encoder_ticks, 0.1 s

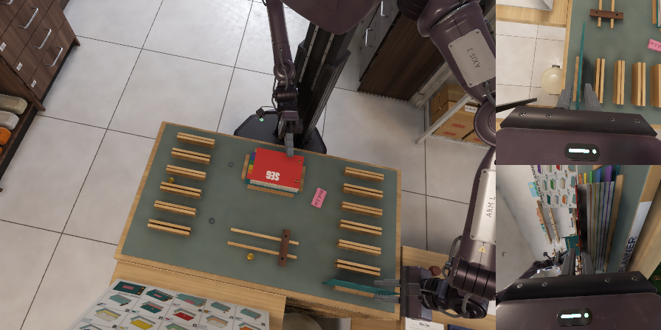R joints -23 2 -47 79 5 24 -102, 311 168 62, 74 66 -9, -8 -5 -100, 10. L joints 76 63 -123 40 -38 56 28, 481 579 111, 24 -44 -87, -87 -49 0, 23. Torso joints 905. Base. Camera 770 323 988, -34 -22 -91, -65 76 6
1787,2068,1517,2949,2100,2323,884,10,2918,2770,653,2505,1619,2681,2367,23,905,0,0,2048

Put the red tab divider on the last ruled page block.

1788,2069,1517,2949,2099,2323,885,8,2918,2769,653,2504,1620,2681,2367,0,905,0,0,2048
